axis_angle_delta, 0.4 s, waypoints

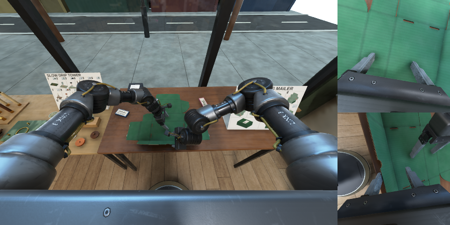R 412 -30 70, 35 31 -89, 93 0 36, 63. L 571 14 18, 0 -43 -90, -100 1 0, 99. Base. Head 0 52. Camera 123 1 696, 62 0 -79, 0 -100 0

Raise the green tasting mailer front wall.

right position: 4.5 0.0 0.3; rotation: 0.56 -0.75 -0.36 0.4; gripper: 4.0
left position: -0.4 0.0 -0.8; rotation: 0.99 0.10 -0.01 0.2; gripper: 10.0
base: 0.0 0.0 0.0
